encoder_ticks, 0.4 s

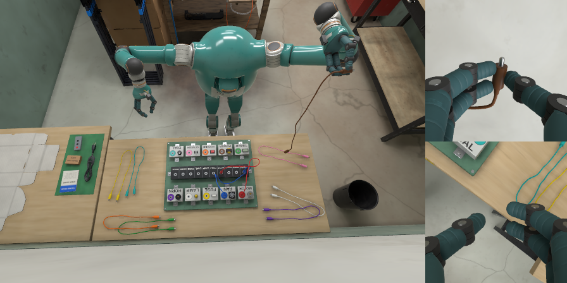R joints -18 81 70 133 96 -95 81, 332 -430 1055, 45 1 -89, 59 -75 29, 21, tips 0 -20 146, 12 19 147, -12 18 146. L joints 115 89 -22 117 62 -88 -130, 462 293 1476, 100 0 0, 0 1 100, 8, tips 0 16 147, 12 -8 146, -12 -10 147. Torso joints 433. Base. Camera 873 -114 1951, -38 1 -93, 4 100 -1
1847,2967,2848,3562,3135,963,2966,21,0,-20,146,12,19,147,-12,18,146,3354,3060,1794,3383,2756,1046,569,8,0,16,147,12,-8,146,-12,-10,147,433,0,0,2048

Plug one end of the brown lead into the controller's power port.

1847,2966,2848,3562,3135,963,2965,21,0,-20,146,12,19,147,-12,18,146,3356,3059,1794,3384,2756,1044,570,0,0,-1,140,12,6,139,-12,1,142,433,14,12,2048
